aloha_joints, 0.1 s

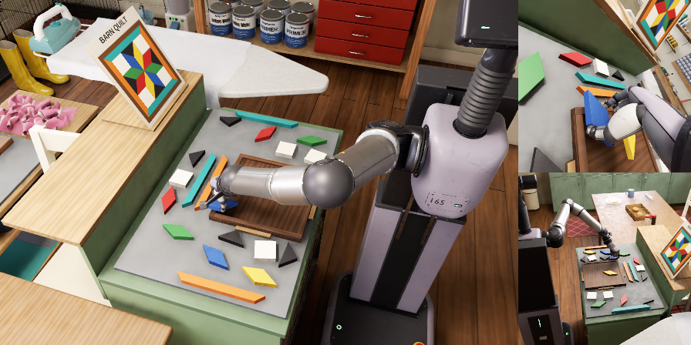R joints 113 16 -67 116 55 -21 36, 141 -553 924, 1 -1 -100, -75 -66 0, 22, tips 13 15 104, 13 61 105, 5 37 53, -9 36 47. Torso joints 798. Base. Camera 870 -234 1846, -67 -19 -71, -27 96 0
[1.978, 0.275, -1.174, 2.025, 0.963, -0.358, 0.623, 0.27, 0.013, 0.015, 0.104, 0.013, 0.061, 0.105, 0.005, 0.037, 0.053, -0.009, 0.036, 0.047, 0.798, 0.000, 0.000, 0.000]

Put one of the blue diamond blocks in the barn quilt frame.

[2.295, 0.401, -1.185, 2.242, 0.916, -0.020, 0.429, 0.08, 0.014, 0.032, 0.101, 0.015, 0.045, 0.101, 0.005, 0.037, 0.053, -0.009, 0.036, 0.047, 0.797, 0.000, 0.000, 0.000]
